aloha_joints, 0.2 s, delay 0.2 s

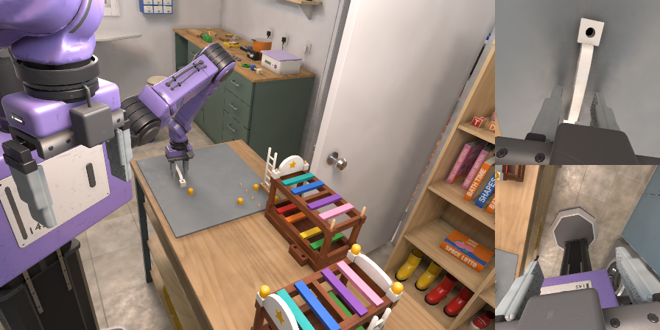R joints 153 31 75 97 97 130 -162, 347 -89 544, 0 0 -100, 0 -100 0, 94. L joints 152 61 -95 116 92 -39 -18, -61 562 39, 0 0 -100, 57 82 0, 38. Torso joints 806. Base. Camera 644 -273 793, -37 76 -54, 87 49 10
[2.645, 1.057, -1.664, 2.023, 1.605, -0.677, -0.322, 0.41, 2.664, 0.547, 1.310, 1.691, 1.700, 2.274, -2.828, 1.00, 0.806, 0.000, 0.000, 0.000]

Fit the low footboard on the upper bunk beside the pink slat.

[2.627, 1.077, -1.647, 2.014, 1.646, -0.682, -0.350, 0.07, 2.664, 0.547, 1.311, 1.691, 1.700, 2.273, -2.827, 1.00, 0.806, 0.000, 0.000, 0.000]
